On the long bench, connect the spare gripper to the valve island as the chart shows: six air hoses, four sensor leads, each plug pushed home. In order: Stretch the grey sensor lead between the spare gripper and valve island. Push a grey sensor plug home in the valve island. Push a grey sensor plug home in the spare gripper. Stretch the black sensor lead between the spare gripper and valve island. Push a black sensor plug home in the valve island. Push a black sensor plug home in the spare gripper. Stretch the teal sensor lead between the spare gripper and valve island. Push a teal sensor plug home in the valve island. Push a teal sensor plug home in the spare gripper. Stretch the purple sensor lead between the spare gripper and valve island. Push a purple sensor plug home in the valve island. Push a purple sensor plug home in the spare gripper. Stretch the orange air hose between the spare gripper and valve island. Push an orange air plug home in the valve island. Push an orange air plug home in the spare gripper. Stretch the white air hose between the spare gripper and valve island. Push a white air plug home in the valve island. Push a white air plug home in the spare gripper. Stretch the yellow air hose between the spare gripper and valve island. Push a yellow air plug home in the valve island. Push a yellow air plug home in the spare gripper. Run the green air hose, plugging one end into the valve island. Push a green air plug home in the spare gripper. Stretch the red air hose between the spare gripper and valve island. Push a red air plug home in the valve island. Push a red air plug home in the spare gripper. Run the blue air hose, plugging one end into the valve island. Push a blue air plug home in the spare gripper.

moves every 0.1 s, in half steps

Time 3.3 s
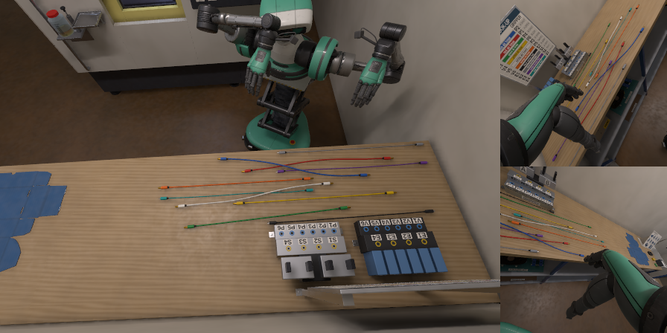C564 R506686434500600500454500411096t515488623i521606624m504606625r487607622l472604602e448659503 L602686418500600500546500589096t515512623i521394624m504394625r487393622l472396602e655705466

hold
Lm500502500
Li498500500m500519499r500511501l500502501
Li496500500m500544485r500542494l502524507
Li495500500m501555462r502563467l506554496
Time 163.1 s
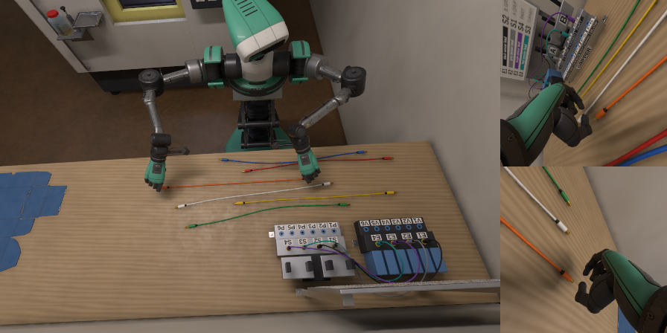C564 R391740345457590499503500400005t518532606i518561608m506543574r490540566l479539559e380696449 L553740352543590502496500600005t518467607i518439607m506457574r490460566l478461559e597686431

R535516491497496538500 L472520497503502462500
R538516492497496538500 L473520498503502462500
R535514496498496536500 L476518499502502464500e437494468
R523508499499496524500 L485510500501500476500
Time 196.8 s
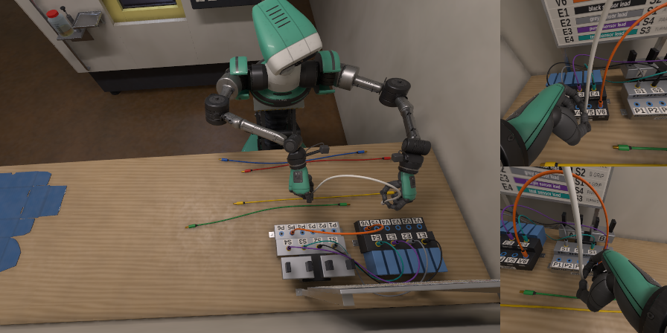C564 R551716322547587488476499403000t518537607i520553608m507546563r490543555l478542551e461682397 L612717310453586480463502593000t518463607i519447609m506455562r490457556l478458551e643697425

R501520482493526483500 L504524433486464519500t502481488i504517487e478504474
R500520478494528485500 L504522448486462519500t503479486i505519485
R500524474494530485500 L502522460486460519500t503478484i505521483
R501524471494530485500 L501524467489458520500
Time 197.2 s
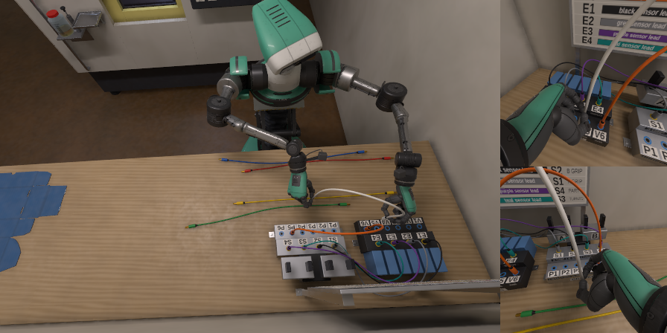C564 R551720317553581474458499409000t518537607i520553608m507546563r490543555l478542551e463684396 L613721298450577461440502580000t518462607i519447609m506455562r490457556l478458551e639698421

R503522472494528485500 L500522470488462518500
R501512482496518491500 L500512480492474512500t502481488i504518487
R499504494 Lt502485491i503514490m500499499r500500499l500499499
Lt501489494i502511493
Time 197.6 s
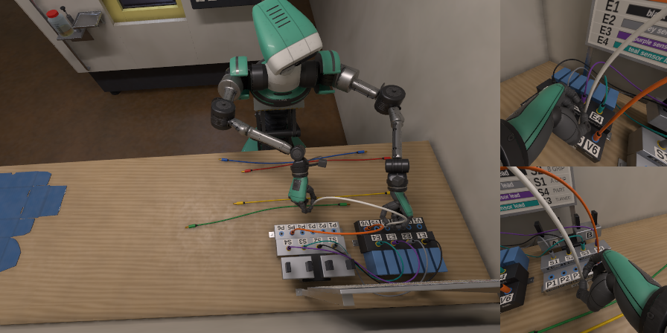C564 R551723312554576465446500416000t518537607i520553608m507546563r490543555l478542551e466686395 L613724293452570448426499568000t518462607i519447609m506455562r490457555l478458551e638699419

R499498503
Lm500500501l500501500
Lr500500501
hold
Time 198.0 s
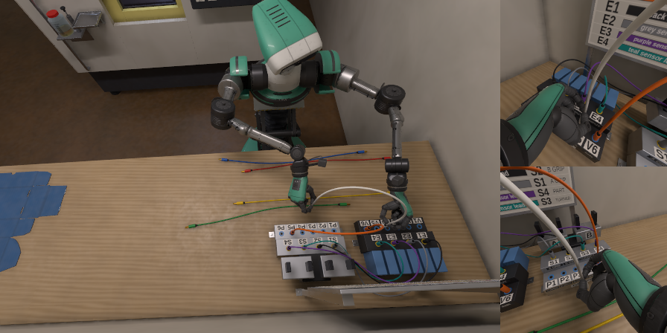C564 R551723312554576465446500416000t518537607i520553608m507546563r490543555l478542551e466686395 L613724293452570448426500568000t518462607i520447609m506454562r490457555l478458550e638699419

Ll501500501
hold
hold
hold
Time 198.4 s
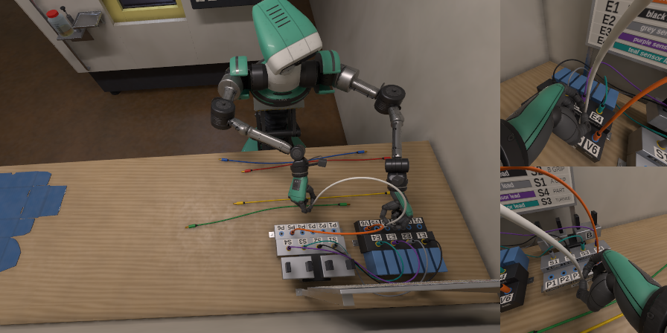C564 R551723312554576465446500416000t518537607i520553608m507546563r490543555l478542551e466686395 L613724293452570448426500568000t518462607i520447609m506454562r490457556l478458551e638699419

hold
hold
hold
hold
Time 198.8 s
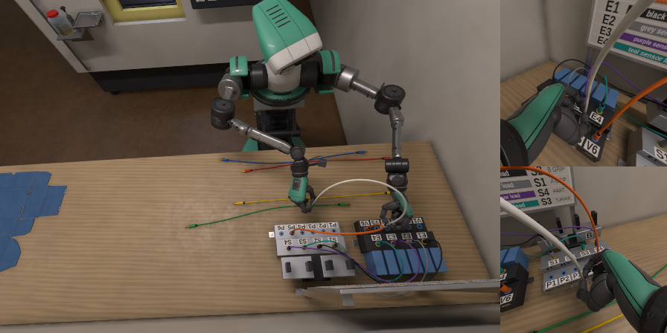C564 R551723312554576465446500416000t518537607i520553608m507546563r490543555l478542551e466686395 L613724293452570448426500568000t518462607i520447609m506454562r490457556l478458551e638699419

L496510502
L492520501
L492526501
L494522501
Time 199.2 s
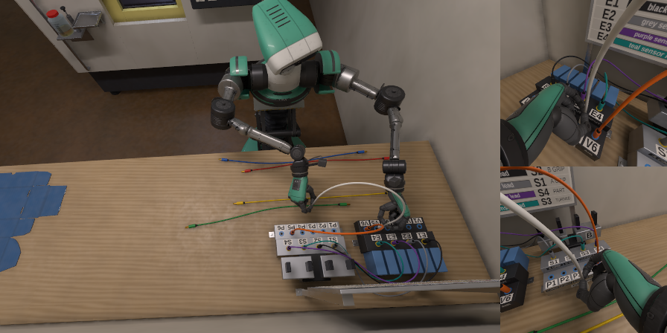C564 R551723312554577465446500416000t518537607i520553608m507546563r490543555l478542551e466686395 L612727293452570448426500568000t518462607i520447609m506454562r490457556l478458551e638700419

L498520501
L500516500
L501510502
Lt501487493i502513492
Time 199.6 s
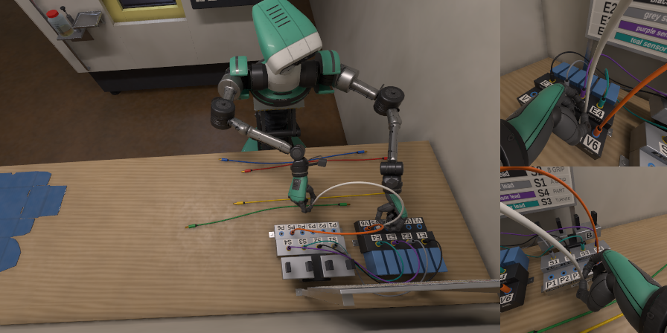C564 R551723312554576465446500416000t518537607i520553608m507546563r490543555l478542551e466686395 L611730293452570448427500568000t518462607i520447609m506454562r490457556l478458551e638702419

R500500500 Lt501485491i502515490
Lt502483489i503516488
Lt502481488i504518487
L499508498t503479485i505520484
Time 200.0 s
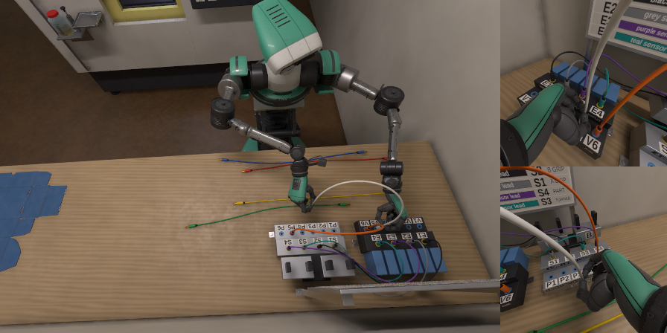C564 R551723313554576465446500416000t518537607i520553608m507546563r490543555l478542551e466686395 L611730293452570448427500568000t518462607i519447609m506454562r490457556l478458551e638702419

L500516496t503477484i505521483
L499524494
L500530496
L497530497
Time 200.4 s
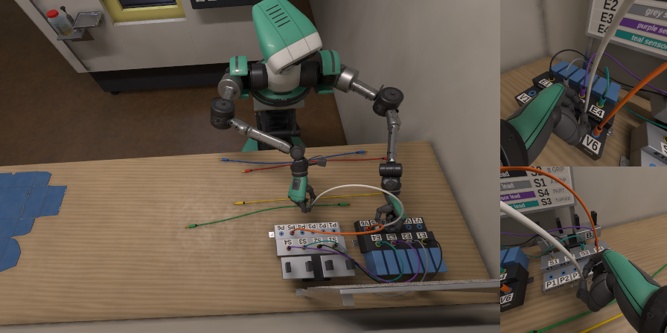C564 R551723313554576465446500416000t518537607i520553608m507546563r490543555l478542551e466686395 L611732293451570447427500568000t518462606i519447608m506454562r490457556l478458551e638702418

L498536496t503478485e497502497
L498540494
L499538494
Li505521484
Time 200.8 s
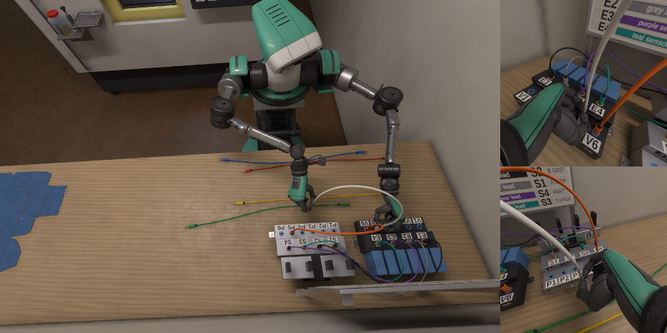C564 R551723313554576465446500416000t518537607i520553608m507546563r490543555l478542551e466686395 L611733293451569447426500568000t518462606i519447608m506454562r490457556l478458551e637702418

hold
hold
R502502490500502500500 L500522496
R504500483499506498500 L501514497
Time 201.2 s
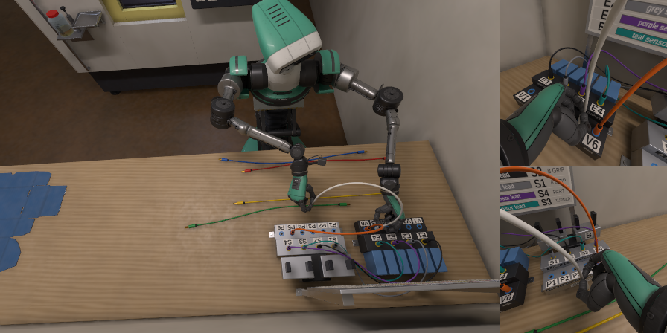C564 R551723313554576465446499416000t518537607i520553608m507546563r490543555l478542551e466686395 L611733293451570447426500568000t518462606i519447608m506454562r490457556l478458551e637702418

R503500481499508498500 L501510497t502484491i503514490m500501503r500501502l500501501
R504498483498506496500 L501506497t500498498i500499497m500500504r500501503l501501503
R502498484498506496500 Lt499508501i498489500m500501509r500502508l501503506
R502498484498506496500 L499506498t499510501i498487500m500501505r500502507l501502507
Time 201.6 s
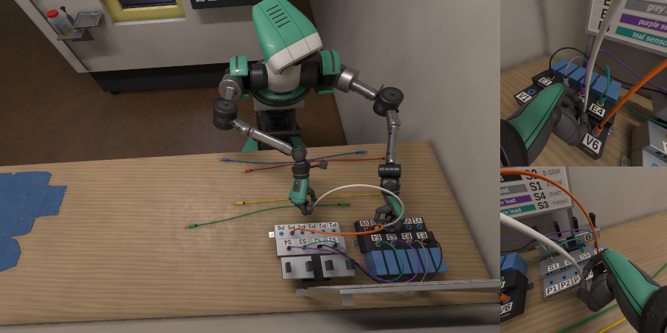C564 R551722309554575461442500419000t518537607i520553608m507546563r490543555l478542551e468687395 L611733292452570448426500568000t518463605i519444607m506455567r490458560l479460554e637702418

R503498486497508499500 Lt499512503i498488501m500500503
R503496488497508499500 Lt500506501i500496500m500500502r500501503
R502496488497506497500 Lt500501500m500501504l500500501
R501498487498506496500 Lt500498499i500501500
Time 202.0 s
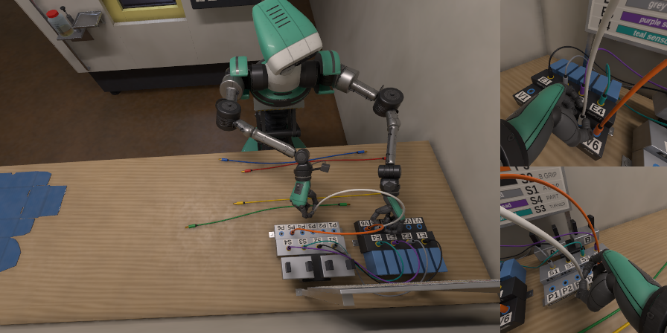C564 R552722306553573458438500421000t518537607i520553608m507546563r490543555l478542551e471687394 L611734292452570448426500568014t517473607i518434608m506456572r490460566l479461559e637702418

R501500487498506496500 L501498502
R503498486499508498500 L504496505
R502498484497508499500 L511482515
R502500484497506499500 L517470525
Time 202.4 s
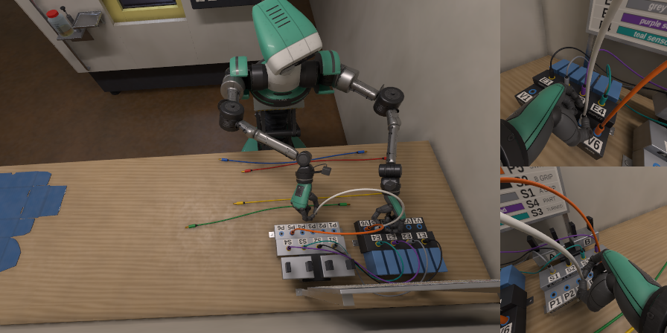C564 R552721303552572454434500425000t518537607i520553608m507546563r490543555l478542551e475688394 L612733293452570448426500568011t517472606i517434608m506457574r490460566l479461559e638702419

R500502480497504497500 L518466536501504497500
R501502476 L513468545503508497500
R503506471499502498500 L504474555505512496500
R502510469 L496478562507516495500
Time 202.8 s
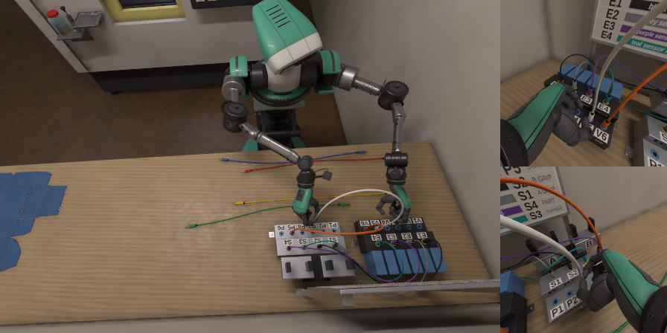C564 R553722298552571452433500426000t518537607i520553608m507546563r490543555l478542551e479690394 L615726302451572451429500571011t517472606i517434608m506457574r490460566l479461559e644700427

R501512467 L490482569508520492500
R499510468 L488484568508520492500
R500506480t501513492i501488492 L491490545505514496500
Rt502515491i502486491
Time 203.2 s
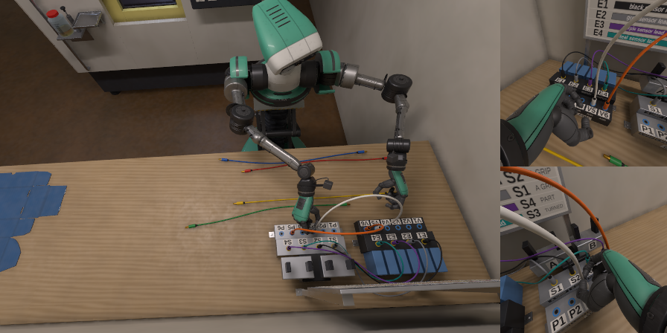C564 R553724292553571452433500426000t518537607i520553608m507546563r490543555l478542551e484693393 L613723315449576460438501579011t517472606i517434608m506457574r490460566l479461559e650700435

R499498498t501512493i501489493 L499500503
hold
hold
L500498500
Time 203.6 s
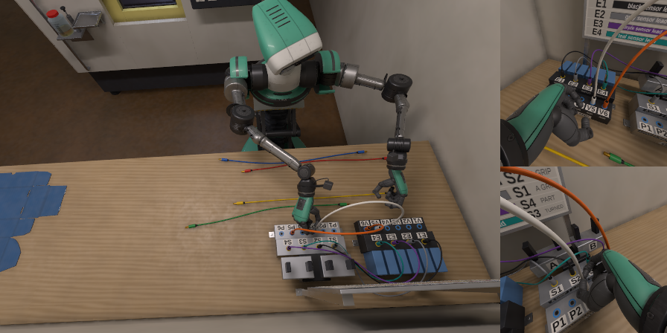C564 R553724291552570452433500426000t518537607i520553608m507546563r490543555l478542551e484693394 L613724315449576460439500579011t517472606i517434608m506457574r490460566l479461559e650700435

hold
hold
hold
R506508504
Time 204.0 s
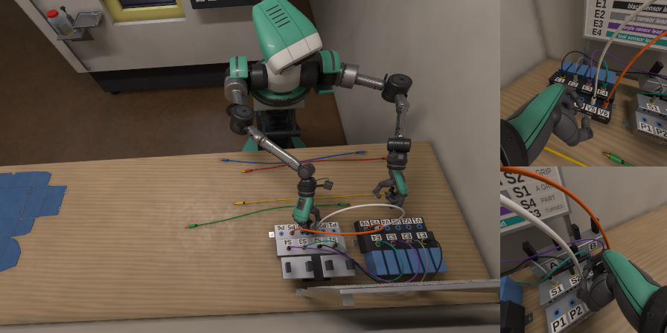C564 R553724291552570452433500426000t518537607i520553608m507546563r490543555l478542551e484693394 L613723315449576460439500579011t517472606i517434608m506457574r490460566l479461559e650700435

R511516506
R511522506
R505520502
R500518500
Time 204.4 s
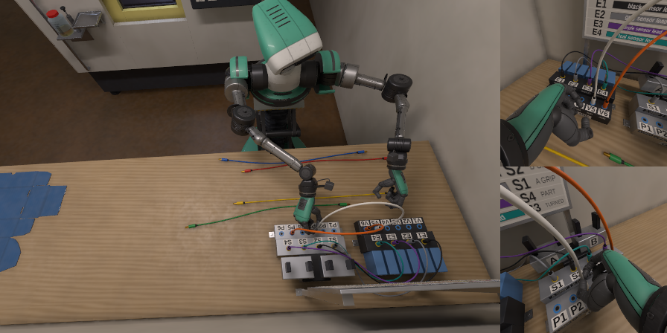C564 R555728292552570452433500426000t518537607i520553608m507546563r490543555l478542551e485695393 L613723315449576460439500579011t517472606i517434608m506457574r490460566l479461559e650700435

R498514501
R498510501
Rt502514492i502487492
Rt502516490i502485490
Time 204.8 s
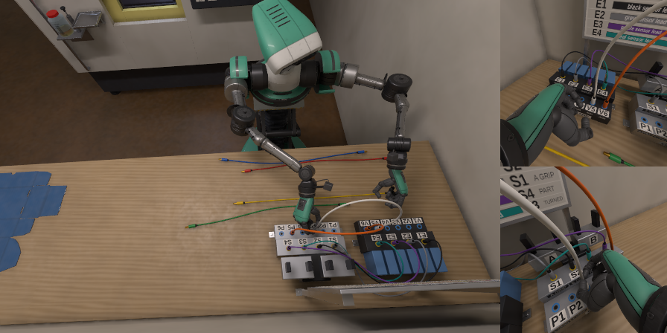C564 R554729292553570452433500426000t518537607i520553608m507546563r490543555l478542551e485695393 L613723315449576460439500579011t517472606i517434608m506457574r490460566l479461559e650700435

Rt502519488i503484488
Rt503521487i504482487
Rt503522485i504480485
Rt504523484
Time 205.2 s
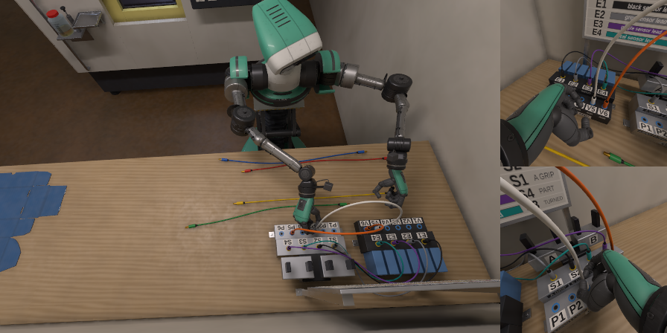C564 R554729292553570452433500426000t517537607i519553608m507546563r490543555l478542551e485696393 L613723315449576460439500579011t517472606i517434608m506457574r490460566l479461559e650700435

hold
hold
R498508494
R494512492
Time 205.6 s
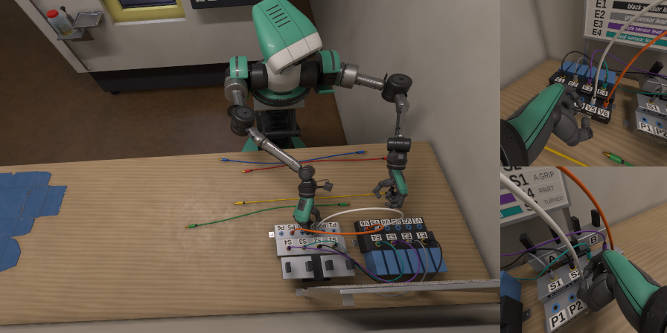C564 R554729292553570452433500426000t517537607i519553608m507546563r490543555l478542551e485696393 L613723315449576460439500579011t517472606i517434608m506457574r490460566l479461559e650700435

R496518491
R499522494
R503526497
R503530497
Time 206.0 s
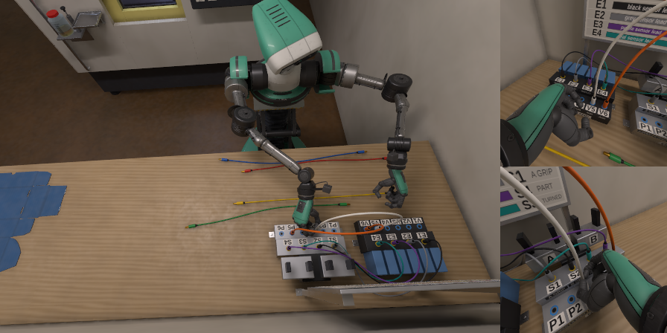C564 R554731291553570452433500426000t518538606i519553608m507546563r490543555l478542551e486697393 L613723316449576460439500579011t517472606i517434608m506457574r490460566l479461559e650700435

R504534494503502501500
R504534494
hold
Rt503523486
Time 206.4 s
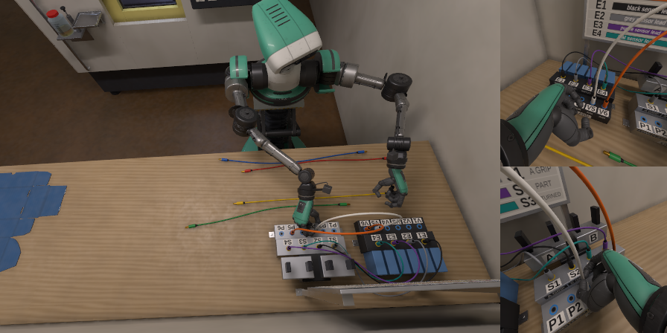C564 R554732291552570451432500427000t518537605i519553607m507546563r490543555l478542551e487698393 L613723316449576460439500579011t517472606i517434608m506457574r490460566l479461559e650700435

hold
hold
hold
hold
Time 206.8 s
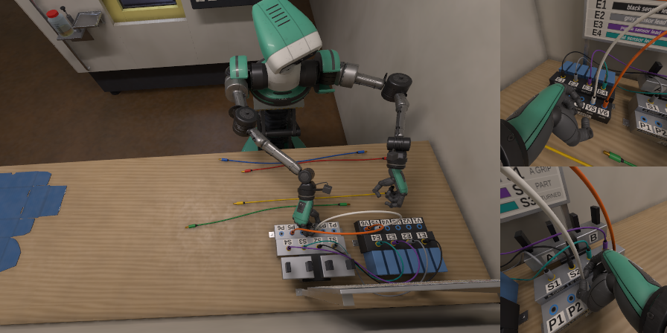C564 R554732291552570451432500427000t518537605i519553607m507546563r490543555l478542551e487698393 L613723316449576460439500579011t517472606i517434608m506457574r490460566l479461559e650700435

hold
R502516495 L510500504505506491500t500499500i500502500e502492504
R500504496t503522487 L521496513508510483500t500496500i500504500e504488509
R501502497t502516491i503487491m500499503r500499502l500499501 L526492519508512479500e505488513
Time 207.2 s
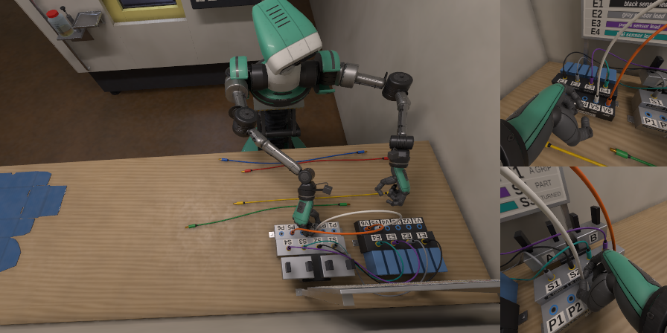C564 R554732290552571452432500427000t518537606i519553607m507546563r490543555l478542551e487698393 L616723318453581465442502582008t517470606i518436608m506457574r490460566l479461559e650699436

R501502497t501502498i500501498m500499506r500499504l501498506 L524494520508514479500t501496498i501504498m500500499r500500499l500500499
Rt500492500i498511500m500498509r500498508l500499506 L523494523508514477500t500501500i500501500m500499500r499500500l500500501
Rt500490501i498513501m500499505r500499505l501498507 L524498520508512477500t500500499i500503499l500499500
Rt500489502i498512501 L521498519508512479500t500495498i501507497m500500498r500499498l500499498
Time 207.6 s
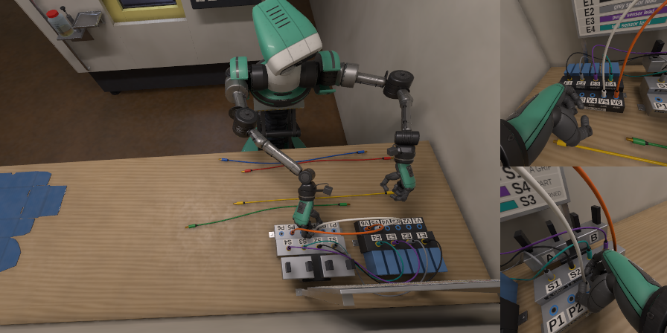C564 R554732290552571452432500427009t517530606i518564608m507543571r490541563l479539558e487698393 L621722322464589473451506587005t517468605i518439607m507456574r490460566l479461559e651698438

R497496503t500495501i500504501m500500502r500500502 L520500517508514479500t500500501i500501500m500500501r501500500l501500500
R483478516501498502500t500499500m500500504l500500501 L519504518508514479500t500501502i499497502r500500501l500501501
R464460533502498504500t500503499i500497500r500499503 L519506518508512477500
R442454548502492510500t500505500i500495500 L519506518508512477500
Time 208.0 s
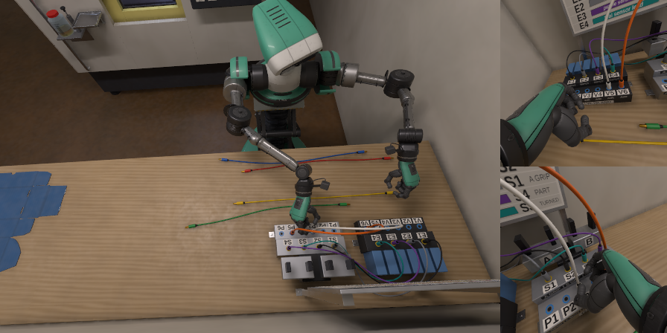C564 R550727294551572453433499426011t517528606i518565608m507543574r490540565l479539560e480694393 L626723326476595481460508591005t517468607i518438608m507456575r490460566l478461560e652697439

R426460562505488517500t500505498i500495498m500500499r500500501l500500499 L518506516508512479500
R412468574511482526500t500501500i500498500m499500500r500500501l501500500 L519510514508512479500
R405476582513478531500t500500499i500498499 L518514512508512477500
R401482579513476536500t500505498i501492497m500500498r500500498l500501498 L518516512508514477500
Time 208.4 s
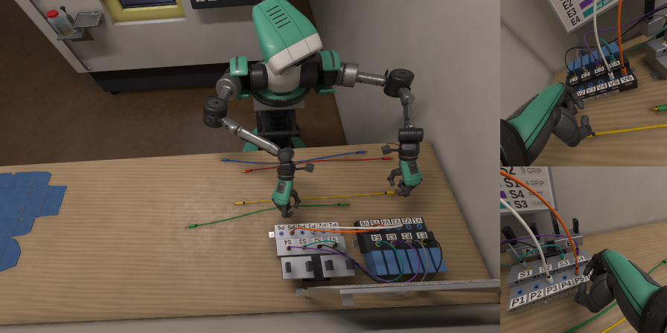C564 R531722310542583463443492418006t517531606i518561607m506543574r490540566l479539559e458685397 L630725329490599487470509595006t517468607i518438608m507456575r490460566l478461560e652697440

R402488572514474538500t500501500i500499500m500501500r499500500l500501500 L515516511508514479500
R407496562516474539500t501504499i501497499m500500499r500500499l500500499 L515518511508512479500
R410506549516472539500t500498502i499504502m500500502r500500501l500500501 L515520509508512477500
R413518535517472540500m500500501 L514522507508512477500
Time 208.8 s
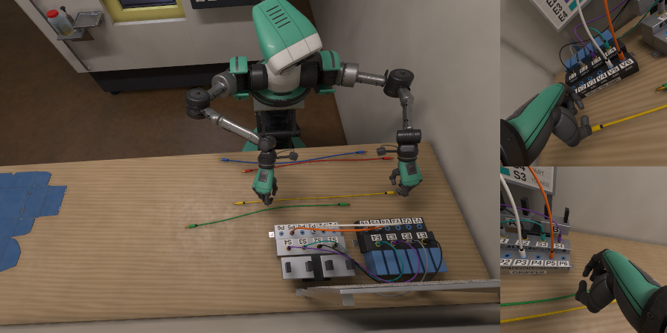C564 R512722322524594477462487408003t518534606i518559607m506543574r490540565l479539559e441681405 L634729331504600493480507598006t517468607i518438608m507456575r490460566l478461560e652698440

R414526523516470543500l500500501 L514522507508512479500e500496500
R419534513517470545500 L514522507508512479500e500494500
R421538508517470545500i500501500 L515522509507514480500
R422542505517470545500 L515524509508514477500
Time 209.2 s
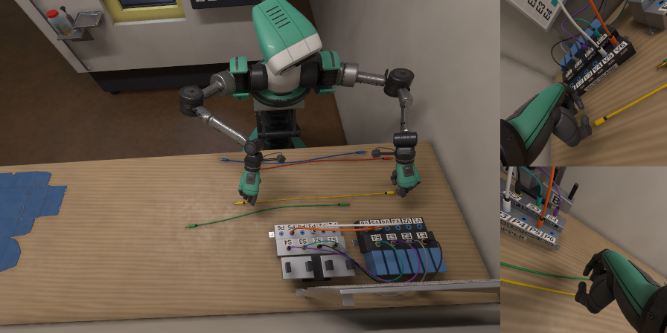C564 R494730325496599490486490402005t518532607i518561608m506544574r490540566l478539559e434682409 L637734333519598497490505599006t517468607i518438608m507456575r490460566l478461560e652697440

R421540503515470546500 L517522508508512477500
R420542506515470546500 L514522507508512479500
R426538505515472541500 L512520508507512482500
R451526503510482528500 L509514505505508487500
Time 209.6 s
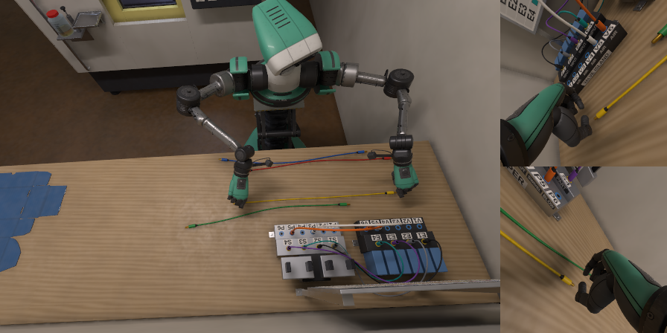C564 R478738326468595497508499400005t518532607i518562608m506544574r490540566l478539559e430684412 L641738335533594500499500600006t517468607i518438608m507456575r490460566l478461560e652698440

hold
hold
hold
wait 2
L498498501
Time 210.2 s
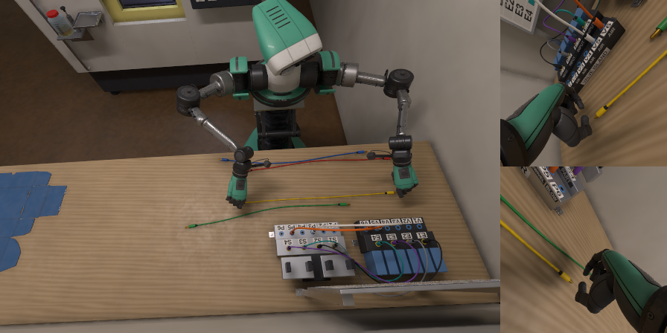C564 R477738326466594497509500400005t518532607i518562608m506544574r490540566l478539559e430684412 L641738335534594501499500600006t517468607i518438608m507456575r490460566l478461560e652698440

L497498499
hold
hold
hold
R513506501499498513500e521486489 L488508498500498485500
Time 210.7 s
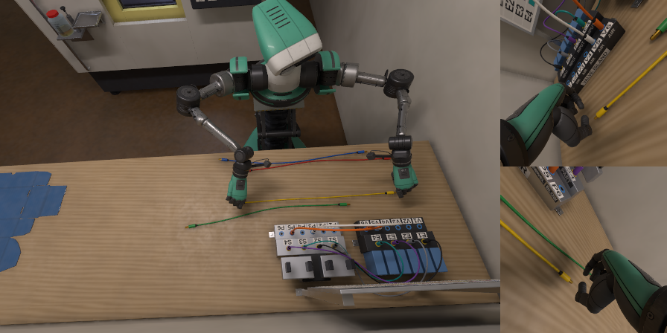C564 R477738326466594497509500400005t518532607i518562608m506544574r490540566l478539559e430684412 L641738334534594501499500600006t517468607i518438608m507456575r490460566l478461560e652698440

R526512500497498529500 L479516496500498470500
R534514498497496538500 L473520494501498462500
R534518498497498538500 L475522493501496462500
R534516498494498537500 L473520492501496462500
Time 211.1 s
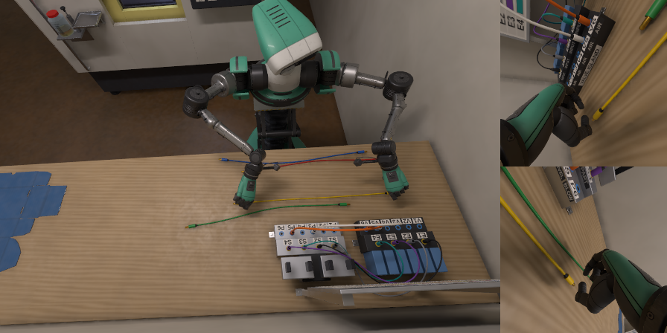C564 R482741325445584494511500401005t518532607i518562608m506544574r490540566l478539559e440681406 L637741334554584502497500600006t517468607i518438608m507456575r490460566l478461560e649697434

R532518499495498535500 L473518494501496462500
R520510500497498523500 L483510496501498476500
L493504499
hold
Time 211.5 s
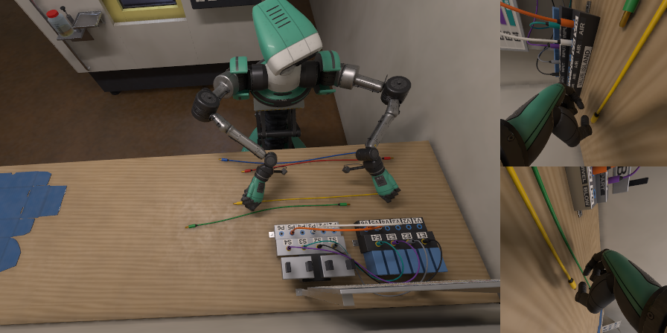C564 R485743325432573492512500401005t518532607i518562608m506544574r490540566l478539559e449681402 L634744332568573503496500600006t517468607i518438608m507456575r490460566l478461560e645697429

hold
R500500500
hold
R500510500500498500500 L501510502
